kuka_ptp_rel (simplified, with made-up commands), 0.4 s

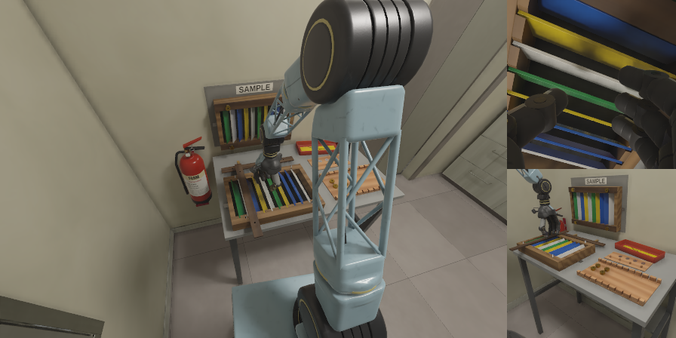R joints -5 21 -2 121 1 38 -22, 600 35 121, 1 0 -100, 91 42 0, 50, tips 0 -37 176, 30 35 178, 0 36 178, -30 35 178. Torso joints 487. Base. Camera 21 191 796, 71 -10 -70, -15 -99 0

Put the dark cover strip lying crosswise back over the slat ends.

PTP_REL {A1 -10.29, A2 0.15, A3 -7.62, A4 0.24, A5 4.03, A6 0.10, A7 36.08}
